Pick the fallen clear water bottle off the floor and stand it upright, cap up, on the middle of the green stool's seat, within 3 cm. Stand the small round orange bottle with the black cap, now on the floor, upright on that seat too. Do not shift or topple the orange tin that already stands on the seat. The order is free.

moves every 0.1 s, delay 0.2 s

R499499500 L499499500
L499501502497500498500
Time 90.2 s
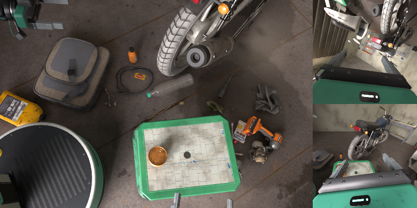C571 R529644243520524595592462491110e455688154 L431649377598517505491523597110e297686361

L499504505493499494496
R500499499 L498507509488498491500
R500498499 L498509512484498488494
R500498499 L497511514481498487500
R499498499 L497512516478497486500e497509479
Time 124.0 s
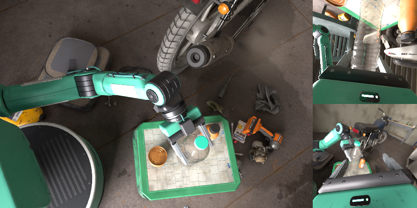C571 R533634236520524595592462491110e494703154 L532667271548553430582500557078e441697338

hold
hold
L498499501
hold
hold
L499499501
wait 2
L499500500
L499501500
hold
L499501500500500500530
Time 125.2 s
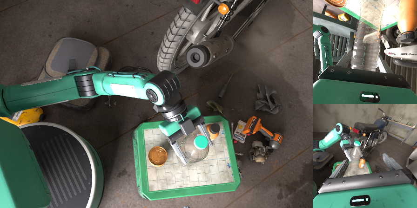C571 R533634236520524595592462491110e494703154 L532667271548553431582500557078e441697339

hold
hold
hold
L498498501
L496495505
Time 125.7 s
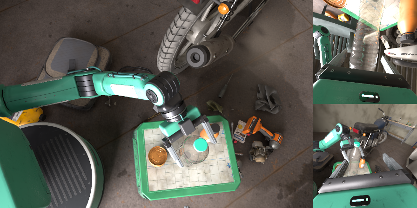C571 R533634236520524595592462491110e494703154 L532668271548554431582500557108e441698339

L493491510
L488487516
L485484520
L482480525
L480478526
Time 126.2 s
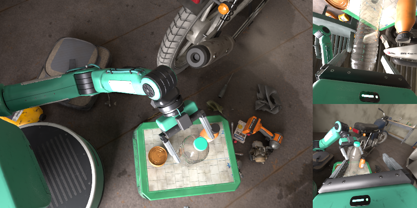C571 R533634236520524595592462491110e494703154 L529665275548553431582500557108e440697342

L480478527e493491520
L481479526
L484482522
L488487516
L493493509
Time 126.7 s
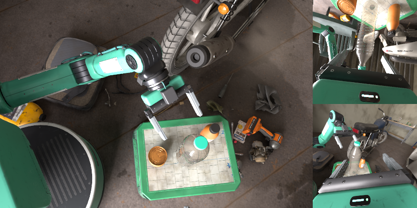C571 R533634236520524595592462491110e495703154 L519653291548553431582500557108e436693353

hold
hold
L499499499
hold
hold
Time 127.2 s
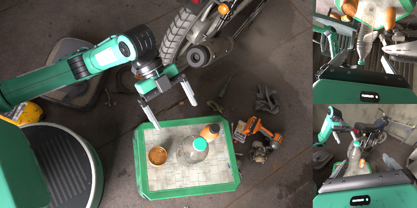C571 R533634236520524595592462491110e495704154 L516651294548553430582500557108e435692355

hold
hold
hold
hold
hold
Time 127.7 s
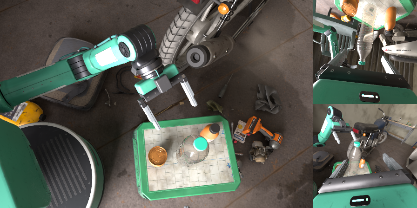C571 R533634236520524595592462491110e495704154 L516651294548553431582500557108e435692354

hold
hold
hold
hold
hold
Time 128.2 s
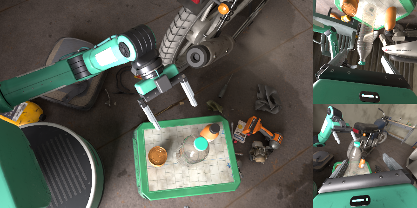C571 R533634236520524595592462491110e495703154 L516651294548553430582500557108e435692354

hold
hold
hold
hold
hold
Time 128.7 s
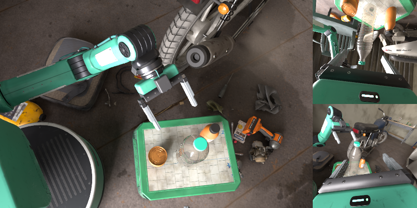C571 R533634236520524595592462491110e495703154 L516651294548553430582500557108e435692354

hold
hold
hold
hold
hold
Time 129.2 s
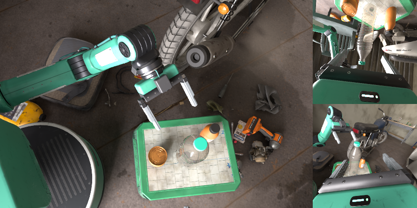C571 R533634236520524595592462491110e495703154 L516651294548553430582500557108e435692354

done
